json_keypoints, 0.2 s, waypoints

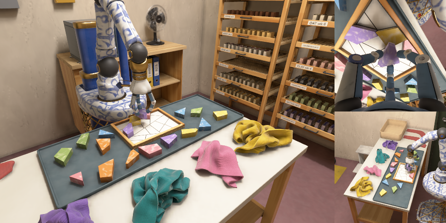R 387 0 84, 1 -1 -100, -30 95 -1, 36, tips 0 -26 146, 22 13 146, -22 13 145. Base. Camera 1124 -415 531, -70 53 -48, 60 80 -1
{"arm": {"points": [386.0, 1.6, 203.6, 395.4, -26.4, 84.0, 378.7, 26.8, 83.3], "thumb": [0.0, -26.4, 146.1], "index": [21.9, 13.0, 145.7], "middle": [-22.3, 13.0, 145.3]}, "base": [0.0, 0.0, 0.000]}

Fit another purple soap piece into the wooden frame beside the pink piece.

{"arm": {"points": [368.5, 55.1, 201.0, 379.5, 37.2, 81.1, 358.6, 72.5, 80.9], "thumb": [0.0, -20.9, 144.5], "index": [15.9, 9.4, 143.1], "middle": [-16.5, 9.5, 143.2]}, "base": [-0.1, -0.1, 0.000]}
